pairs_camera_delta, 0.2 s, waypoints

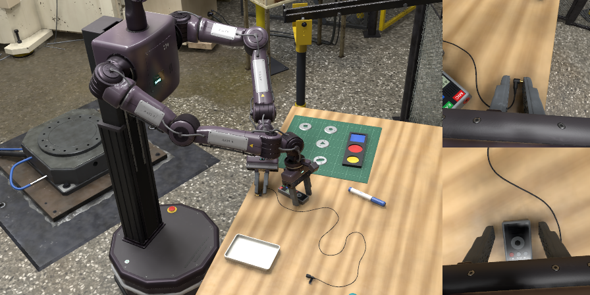R 277 170 1901, 23 87 43, -69 46 -55, 62. L 138 151 1944, -9 97 -22, -98 -5 18, 18. Camera 1296, -7 -80 -59

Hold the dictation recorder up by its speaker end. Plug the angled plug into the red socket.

R: position x=+0 y=-1 z=+0 rotation rx=+0.0 ry=+0.1 rz=-0.1 grip=-40 | L: position x=+0 y=+1 z=+1 rotation rx=+0.0 ry=-0.3 rz=-0.2
